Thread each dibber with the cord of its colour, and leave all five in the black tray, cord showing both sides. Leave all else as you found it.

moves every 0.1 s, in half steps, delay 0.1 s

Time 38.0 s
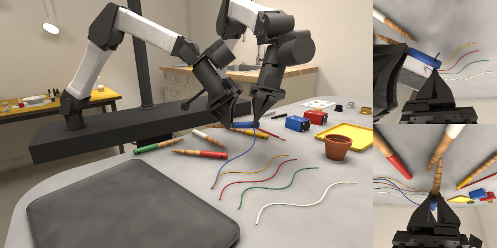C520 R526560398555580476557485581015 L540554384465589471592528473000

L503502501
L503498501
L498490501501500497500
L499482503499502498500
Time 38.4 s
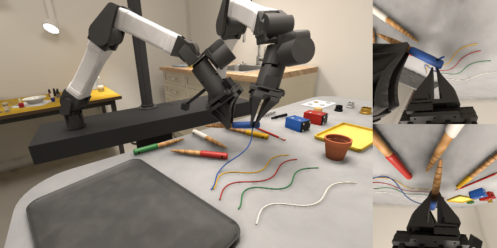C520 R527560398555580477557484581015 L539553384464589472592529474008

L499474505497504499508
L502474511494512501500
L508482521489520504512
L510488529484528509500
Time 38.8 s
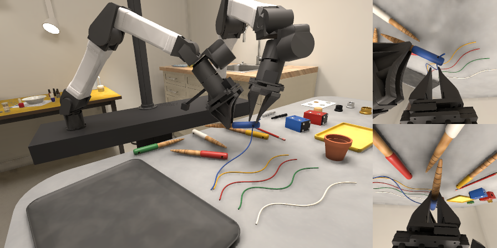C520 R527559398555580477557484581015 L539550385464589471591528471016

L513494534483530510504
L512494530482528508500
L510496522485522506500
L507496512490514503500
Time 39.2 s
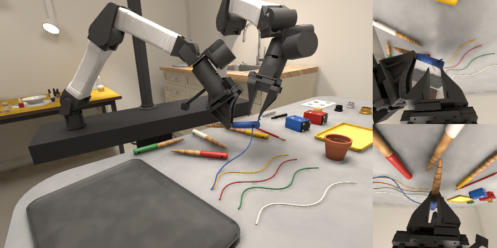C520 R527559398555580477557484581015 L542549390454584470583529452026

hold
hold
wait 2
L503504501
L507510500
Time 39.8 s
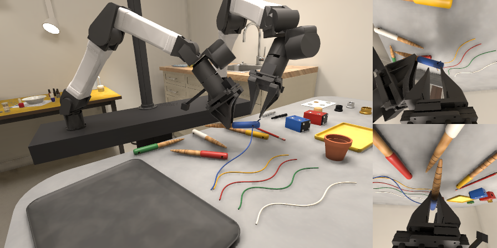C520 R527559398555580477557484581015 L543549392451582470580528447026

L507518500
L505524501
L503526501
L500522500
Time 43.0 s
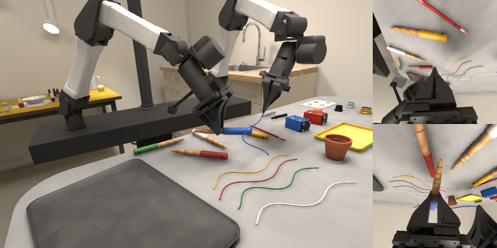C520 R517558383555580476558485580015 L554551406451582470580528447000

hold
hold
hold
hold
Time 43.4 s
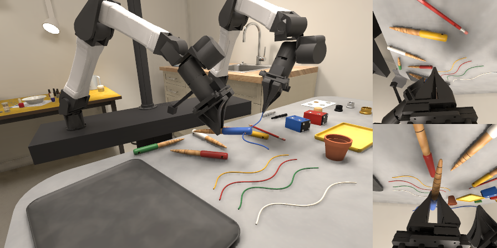C520 R517558383555580476558485580015 L554551407451582470580528447000

hold
L497498499498500501520
hold
hold
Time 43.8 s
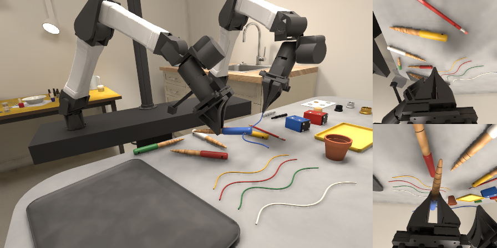C520 R517558383555580476558485580015 L554551407451582470580528446003

hold
hold
hold
hold
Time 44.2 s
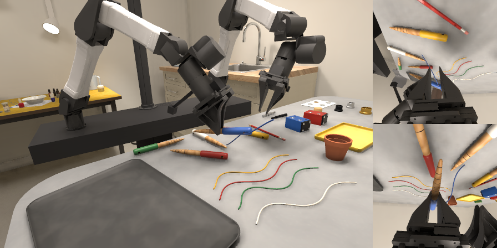C520 R517558383555580476558485580015 L554551407451582470580528447020

hold
hold
hold
hold
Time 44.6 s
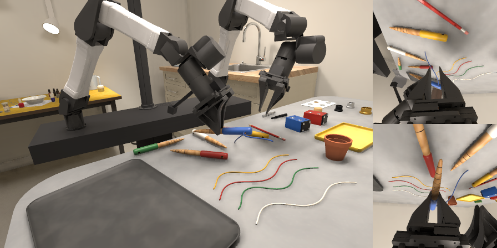C520 R517558383555580476558485580015 L554551407451582470580528447020

hold
hold
hold
hold
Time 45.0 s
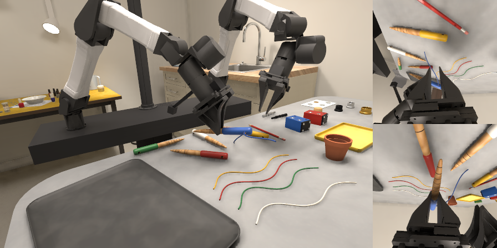C520 R517558383555580476558485580015 L554551407451582470580528447020

hold
hold
hold
hold
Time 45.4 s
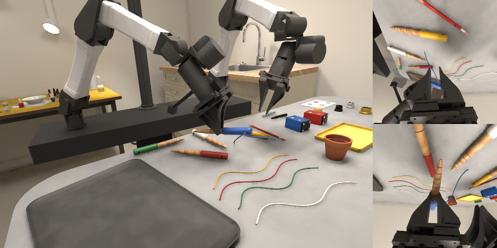C520 R517558383555580476558485580015 L554551407451582470580528447020

R496486498500504500500 L498500501500496500503
R485476495500510500500 L498502504499488498511
R467460491504522502500 L497506506500476496500
R453448486505532504500 L495508507501468495508
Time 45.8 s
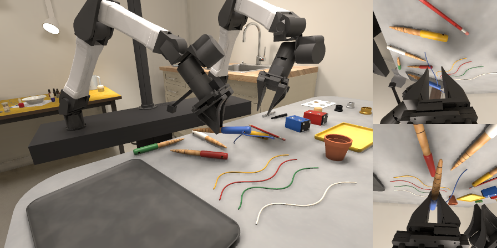C520 R516556383554581475560485579015 L553552407452582469581528449031

R438448480506538506500 L496512509502462492500
R430458478506542506500 L494514510504460491509
R420476477506542506500 L494516510504458491500
R415492477506542506500 L497516511504458491500
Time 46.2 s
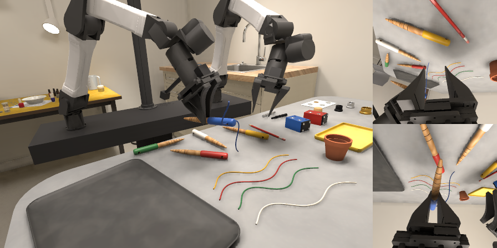C520 R506548380545583467576484563015 L552554409463584460591525468048

R414500475507542508500 L497514511502458492500
R416502474507542508500 L497514511502458492500
R414502475504542507500 L497514511502460492500
R412502475504542507500 L496514514504458491500
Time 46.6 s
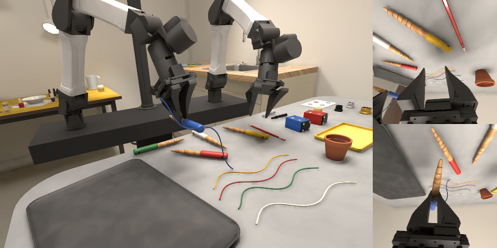C520 R490547376531586460590486541015 L551557411479586454598521494048

R409502474504542507500 L496514514504458491500
R410504476507542508500 L496514514502458492500
R410506476507542508500 L496514514502458492500
R412506475506544506500 L496514514502458492500
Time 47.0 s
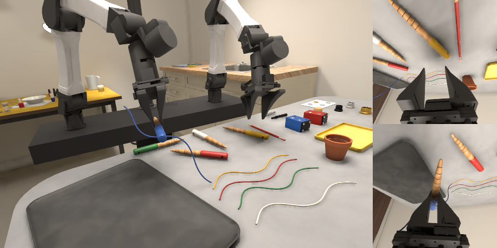C520 R474548371516589457598489516015 L551559413496588453597515520048

R413506474504544507500 L496514514502458492500
R414506475504542507500 L496514514502458492500
R414506475507540508500 L496514514502458492500
R418506478506538506500 L496514514502458492500
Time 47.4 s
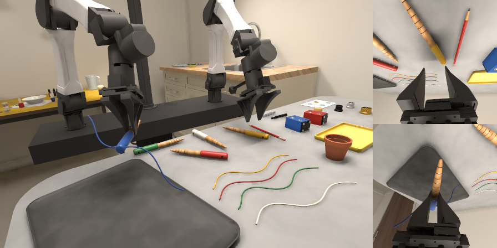C520 R458549367501591458599493488015 L550562416512589456589510545048

R433504483503532505500 L496514514502460492500
R450502489503524505500 L496512514502462492500
R474502494 L496508509500470493500
R487500498 L497506506501478495500
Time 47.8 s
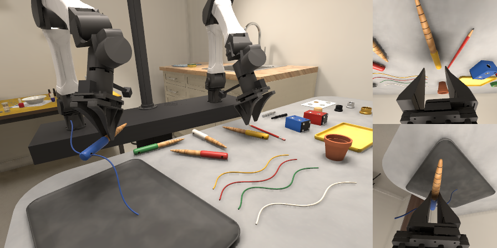C520 R446550363490592462595497469015 L549565419527589463575505566048

L499504505501488497500
L500502504
hold
hold
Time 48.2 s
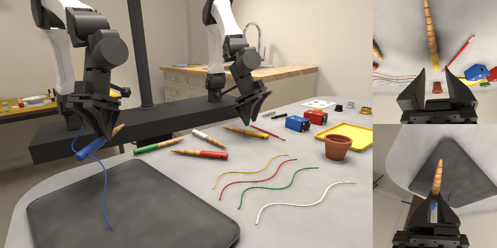C520 R445550363489592463594498467015 L548566420532588466568503573048

hold
hold
hold
hold
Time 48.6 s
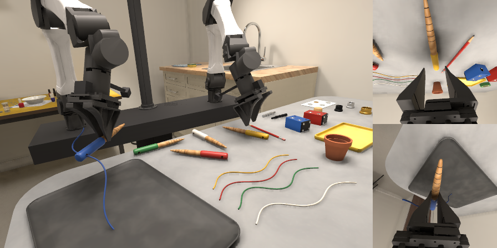C520 R445550363489592463594498467015 L548566420532588466568503573048

hold
hold
hold
hold
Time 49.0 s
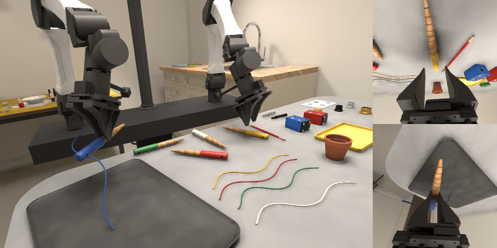C520 R445550363489592463594498467015 L548566420532588466568503573048

hold
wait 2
R495516491498502501500 L503510501
R493534483 L503520498
R490560471 L503532498499498498500
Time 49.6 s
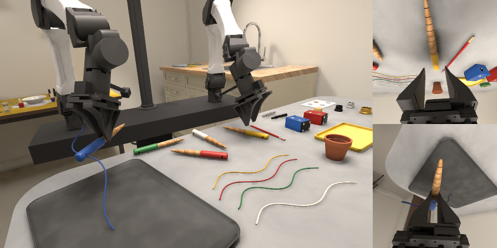C520 R444551363489592463594498467015 L548566420532588466568503573048

R487576461 L505540497
R486578455498500501500 L504540500
R485570453 L504536500499498498500
R484560456 L503528501
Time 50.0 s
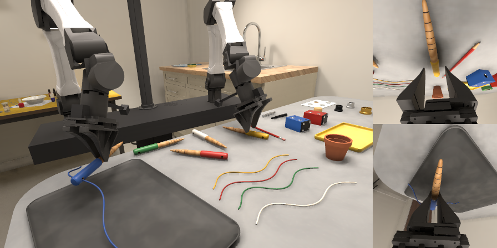C520 R442563357488592462594498466015 L549573420533588466568503573048

R487550461 L502520499500498500460
R492540474 L502512499500498500460
R497530488 L500506500500498500460
R500522496 L499504503500498500479
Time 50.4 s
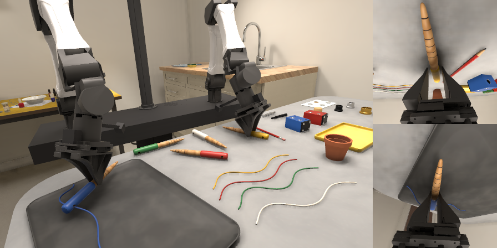C520 R440573350487592462594499466015 L549576419533588466568503574021

R502516499
hold
hold
R501504502
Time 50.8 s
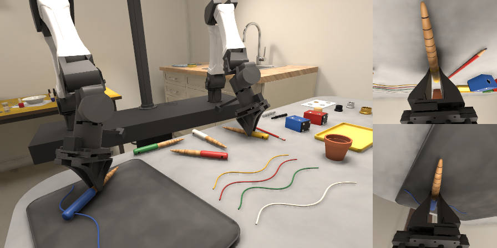C520 R440575349487591461594498465015 L549576419533588466568503574018

hold
R501504502
R501506502
R501508502
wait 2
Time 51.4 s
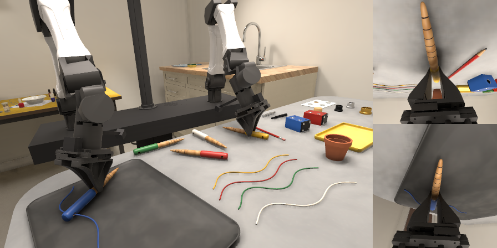C520 R440576348488591461594498465015 L549576419533588466568503574018

R500506507
hold
R500506507503498501512
hold
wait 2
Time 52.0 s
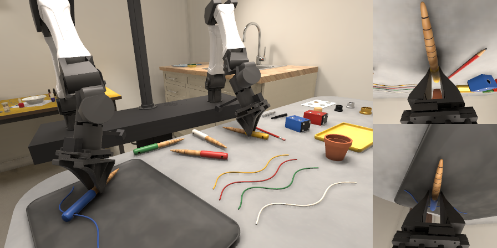C520 R440576349488591461594498466027 L549576419533588466568503574018

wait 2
R500494504 L501492502
R500482504 L500480500
R500464504502496499500 L495462496
R501452506501492497506 L489450488
R504454511499484498500 L465456472500496500500
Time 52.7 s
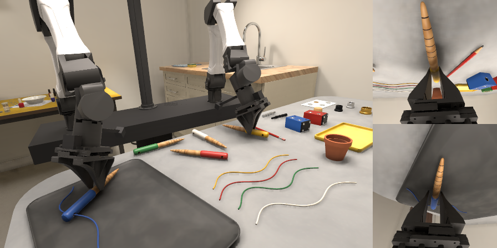C520 R440573349487591461594498466027 L549573419533588466567503574018

R505464516499474498507 L440470456502494499500
R505474520497464499500 L420484442502494499500
R506482522496458498507 L411494434502492499500
R507484524496456498500 L404498429503492501500
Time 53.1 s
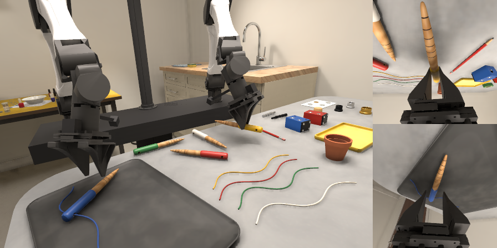C520 R440566351494591459598497480040 L539567412534588467566503575018

R508484526496456498500 L401500428503492501500
R508484526496456498500 L401502428503492501500
R508484526496456498500 L401502428502492499500
R507484524495456496500 L400502426502492499500
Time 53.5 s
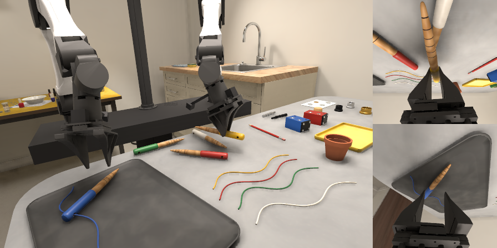C520 R441563356507590457600496507047 L521567398534589470562503578018

R508484526495458496500 L400502426502492499500
R508484526495458496500 L405506430502492499500
R508484526495456499500 L414512439502492499500
R505486525495456499500 L435528455
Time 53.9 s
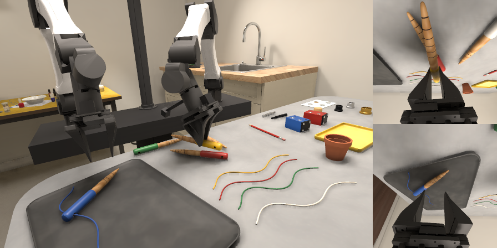C520 R442561361520589459594494533047 L502567384535589471558503581018

R507486524496456498500 L459540473502496499500
R508486526496456498500 L481544490
R508486526495456496500 L495540499
R506486527496458498500 L499530498
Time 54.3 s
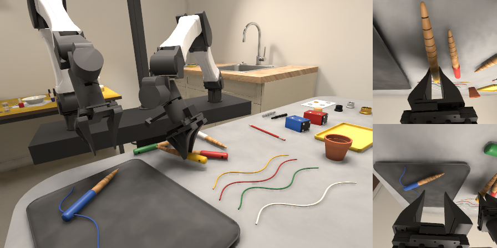C520 R443558365532588463581495558047 L493573378536589473557502582018

R506488527496460498500 L500520500
R505490520497468499500 L502510499
R503494517499476498500
R502498511500486500500
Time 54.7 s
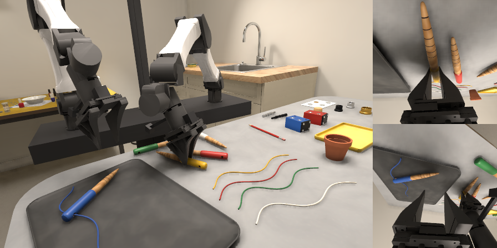C520 R445556369541586470565496576047 L493576378537589473556502583018

hold
hold
L500508500500500500515
hold
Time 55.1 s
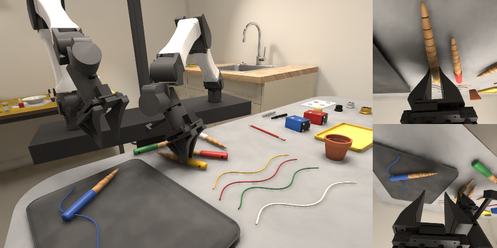C520 R445555370543586472561496579047 L493576378537589473557502582018

L494506494499498503500
hold
hold
hold
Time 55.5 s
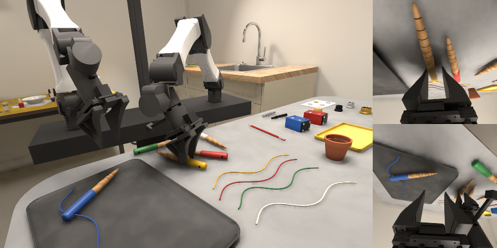C520 R445555370543586472561496579047 L493576379538589475557499582033

L493496492
L493484492
L496466493498500504500
L501452495500504504497
L511456496507514505500
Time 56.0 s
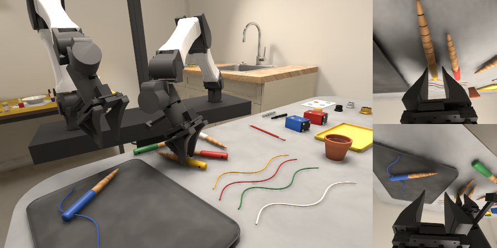C520 R445555370543586472561496579047 L493573378537589474557500582033

R502500503 L525468499515522505497
R515504510 L534482503519530505500
R534508515 L540490505522534506496
R564516523 L540494502522538506500
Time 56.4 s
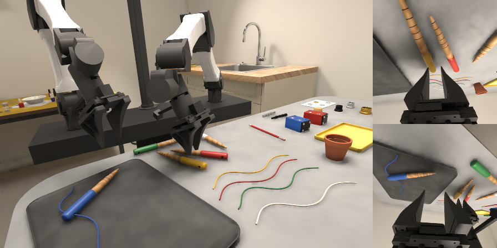C520 R446556372543586473560496580047 L498568378531592478568494573024

R590522531 L540498502520538507500
R606530536 L541500504520540507500
R613534536 L541500504518540508500
R613534536 L540500502517540509500
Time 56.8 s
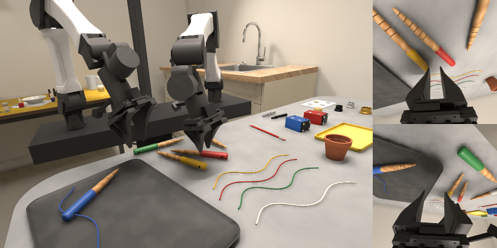C520 R463560377543586473560495580047 L506567378523596483584489553024

R606530536 L539502503516540512500
R587524531 L540500505514542513500
R564518523 L540500505513542511500
R537512513 L541500504510542510500
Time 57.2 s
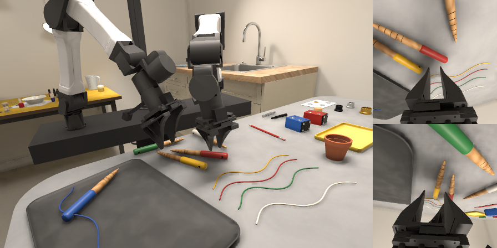C520 R480565384543586473560495580047 L513567379512598487595492529024

L541500504509542511500
L541500504505542513500
R502500496498502501500 L540500502504542514500
L539500503504542514500
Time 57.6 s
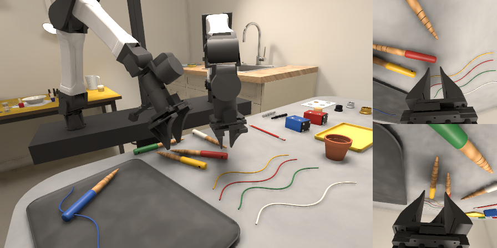C520 R484567385543586473559496580047 L521567379502599490600498502024

L540500502501542513500
L539500500499542514500
R500500500 L539502500496542514500
L539500500495542515500
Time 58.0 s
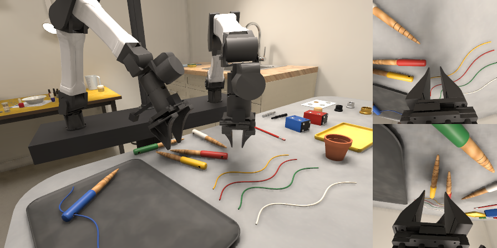C520 R484566385543586472560496580047 L529567379491599491597506476024

L539500500492542514500
L539496500489542513500
L539496500487540514500
L541496499486540512500
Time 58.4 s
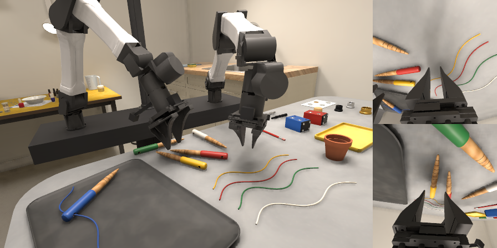C520 R484566385543586472560496580047 L536567380480598490586512451024

L540496498485540513500
L542496497482540513500
L540496498479538512500
L541496499478538510500
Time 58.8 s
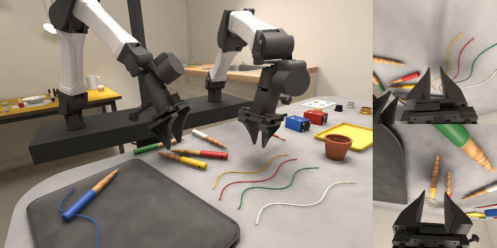C520 R484566385543586472560496580047 L544567380470594488570513430024

L541496499475536510500
L540496498475534510500
L536496495477532509500
L529496495481526507500
